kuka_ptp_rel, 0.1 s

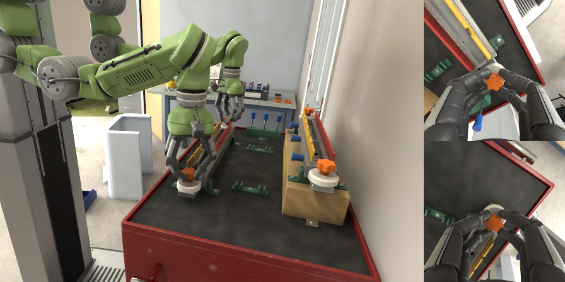R joints 12 -17 79 49 122 145 -92, 487 -282 1036, -1 0 -100, -93 -37 1, 11, tips 19 -13 146, 18 14 145, -18 12 145, -18 -13 145. L joints -6 1 63 48 122 146 84, 546 144 1036, 0 0 -100, -72 70 0, 11, tips 19 14 146, 18 -13 146, -18 -13 146, -18 12 145. Torso joints 833. Base. Camera 583 -791 1315, -9 92 -37, 99 12 5

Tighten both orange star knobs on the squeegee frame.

R: PTP_REL {A1 0.05, A2 0.49, A3 -2.26, A4 3.02, A5 -1.31, A6 1.73, A7 10.63}
R: GRIP(0.0)
R: SET_index({index_x 0.0, index_y -1.5, index_z -0.4})
R: SET_middle({middle_x 0.0, middle_y -1.6, middle_z -0.5})
R: SET_ring({ring_x 0.0, ring_y 1.7, ring_z -0.3})
L: PTP_REL {A1 0.04, A2 -0.52, A3 2.13, A4 -2.50, A5 1.28, A6 -1.62, A7 -10.94}
L: GRIP(0.0)
L: SET_thumb({thumb_x 0.2, thumb_y -1.8, thumb_z -0.2})
L: SET_index({index_x 0.0, index_y 3.1, index_z -0.8})
L: SET_middle({middle_x 0.0, middle_y 1.6, middle_z -0.4})
L: SET_ring({ring_x 0.0, ring_y -2.7, ring_z -1.0})
